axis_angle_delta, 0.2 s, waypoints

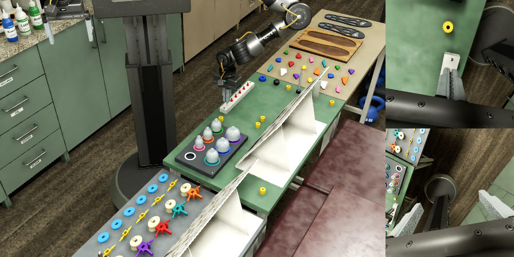R 364 -229 492, 0 0 -100, 0 -100 0, 110. L 167 316 57, 0 0 -100, -67 -74 0, 4. Base. Camera 1623 23 1125, -77 8 -64, 12 99 -2

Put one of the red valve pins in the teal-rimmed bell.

right position: 0.0 -0.1 0.0
left position: 7.1 -2.4 4.9; rotation: 0.91 0.41 0.08 0.2; gripper: 0.0
base: 0.0 0.0 0.0
